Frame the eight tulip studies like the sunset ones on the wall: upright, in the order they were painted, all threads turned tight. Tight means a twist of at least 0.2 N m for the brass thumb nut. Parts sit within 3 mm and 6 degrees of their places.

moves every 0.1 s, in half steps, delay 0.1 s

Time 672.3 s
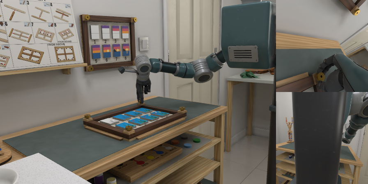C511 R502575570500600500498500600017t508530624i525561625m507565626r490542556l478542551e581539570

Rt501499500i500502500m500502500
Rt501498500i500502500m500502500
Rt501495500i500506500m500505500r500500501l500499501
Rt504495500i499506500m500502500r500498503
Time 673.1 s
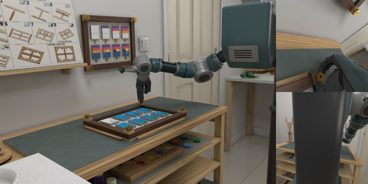C511 R502574570500600500499500600029t514525624i524569626m507569625r490540562l478540555e581539570

R502500499500452500500t501500500r500500502
R503498500500462500500r500500502l500500502
R502498496500484500500r500500502
R499498496l500500501
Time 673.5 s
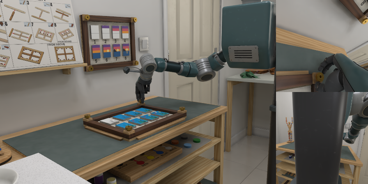C511 R503574570501600500475500597029t514525624i524569626m507568625r490539565l479539558e585539576

Rr500501501
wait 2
Rl500500501
R500500500
hold
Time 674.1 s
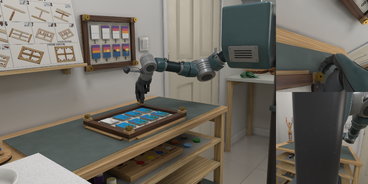C511 R502574570501600500474500597029t515525624i524569626m507568625r490540566l479539560e585539576

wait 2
Rt500504500i500494500m500496500
hold
Rt500504500i500494499m500496500
Rt500499500i500494500m500495500
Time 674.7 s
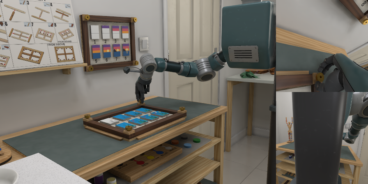C511 R502574570501600500474500597023t515527624i524564626m507566625r490540566l479539560e585539576

hold
Rt501505499i499498499m499499499
Rt502518495i498495497m499495497r500500498l501501498
Rt503528491i498490496m499490496r500500497
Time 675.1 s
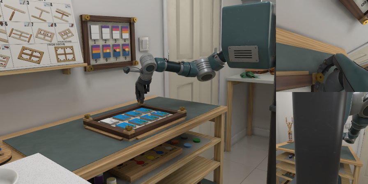C511 R502574570501600500474500597020t515526624i524561626m507563625r490540566l479539560e585539576

R500498497500514500500t503529489i498487495m500488495r500500497l501500497
R502498499501542502500i498486495r500500497l500500497
R500498497500560500500m499487494r500500497e457486465
R501498494500564500500r500500497l500500498e448446491
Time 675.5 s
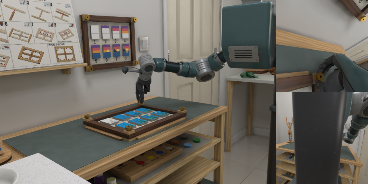C511 R502575570500600500487500599017t513530624i524561625m507563625r490540563l479539556e583539573

R502498496500564500500t509527490m499485493r500500497l501501498e444406515
R503496498500566500500e442398509
R504496499500566500500m500483493r500501497l500501498e447416489
R503496498500560500500e458442477
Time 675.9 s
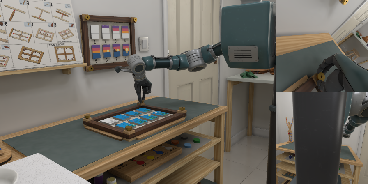C511 R502575570500600501532500595016t510531623i525560625m507564625r490540559l479540554e572524573

R503496498500546500500t512526490i496487495l500501498e470464477
R503496498500524500500
Rt515526490r499501499l500501499
hold
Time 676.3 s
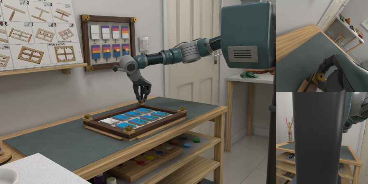C511 R502575570500600501561499579015t508531623i525560625m508564625r490541557l479541552e566516569

Rt516527490m498483492r499501499
Rt510517496i498492498m498490496r500501500
Rt501503500i500499500m500498500r501500500
Rt499500500i500501500m501501500
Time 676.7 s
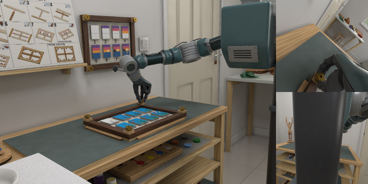C511 R502575570500600501561499579016t509531623i525560625m507564625r490542556l478542551e566516569

Rt500499499i500501499m501501499r500499500
Rt501499499i499502499m500502499
Rt501498500i499502500m500502500
Rt503493500i500508500m500507500r500499502l500499501
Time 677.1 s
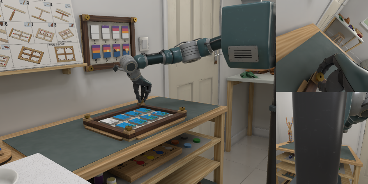C511 R502574570500600501561499579021t508529623i525563625m508566625r490541556l478542551e566516569

Rt504488501i500515500m499511500r500499506l501497503
Rt505485501i499518500m499515500l501498505
Rt504483501i499517500m499516500l500499503
Rt503483500i499516500m499517500r500500502l500500502
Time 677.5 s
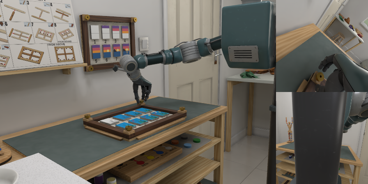C511 R502574570500600501561499579046t512517624i525578625m507578625r490540561l479539554e566516569

Rt501483500i500515500m500517500r500500502l500500502
Rt501483499i500513501m500517500r500500502
Rt501487499i500509500r500500502l500500502
Ri500505500r500500502l500500502
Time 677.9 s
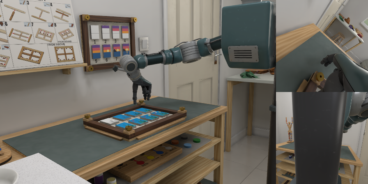C511 R502574570500600501561499579090t515494624i524599625m507601626r490540564l479539557e566516569

Ri500504499
Rt500499500
hold
hold
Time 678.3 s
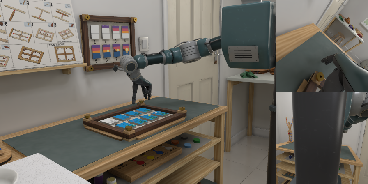C511 R502574570500600501561499579096t515488623i524605625m507606626r490540566l478539559e566516569

hold
R506494498500498500500
R518486497500490500500e513482528
R536474498500476500500e526464555
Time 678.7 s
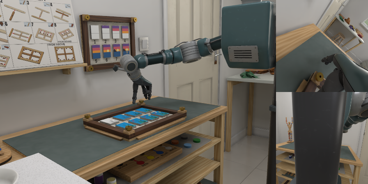C511 R503574570500600501560499580096t515488623i524606624m507606626r490540566l478539559e566516570

R559460499500462500500e545442581
R580446498500450500500e558416591
R596436496499440498500e570392590
R605432497499434498500
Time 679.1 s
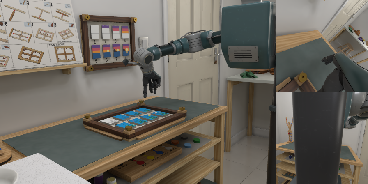C511 R516565570499600501534499594096t515488623i524606624m507606626r490540566l478539559e575504585

R612428496499430498500
R612426496499428498500e607392560
R604422495500434497500e609388546
R590426493502442499500e615420537
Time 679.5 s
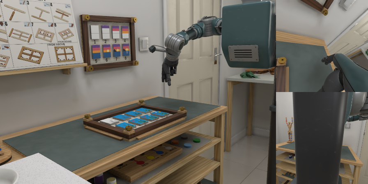C511 R539550570499600500484500599096t515488623i524606624m507606626r490540566l478539559e595484601

R565452494502456499500
R540478497499472498500
R518494497499486498500
hold
